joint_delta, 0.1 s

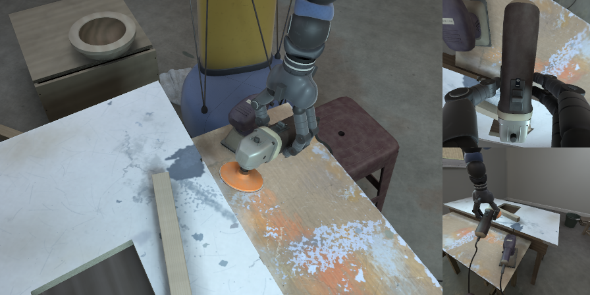R joints 103 24 -118 94 -73 1 124, 836 -156 217, 10 -16 -98, 83 56 -1, 57, tips 0 -39 176, 15 39 179, -15 40 179. Torso joints 624. Camera 1474 -424 997, -62 14 -77, 22 98 0

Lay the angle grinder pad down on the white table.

R524536471517509524569485t500531490i500473493m500473493
